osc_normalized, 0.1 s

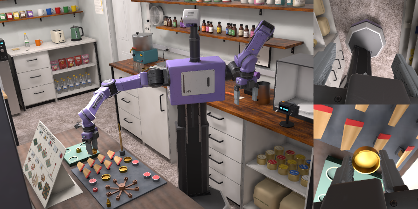R 323 -638 104, 0 1 -100, 91 -42 0, 44. L 424 183 357, 0 0 -100, 25 -97 0, 94. Base. Camera 1908 -370 987, -92 6 -38, 9 99 -7

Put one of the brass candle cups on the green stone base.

[-0.061, -0.127, -0.006, 0.000, 0.000, 0.000, 0.17, 0.000, 0.000, 0.000, 0.000, 0.000, 0.000, -1.00, 0.000, 0.000, 0.000]
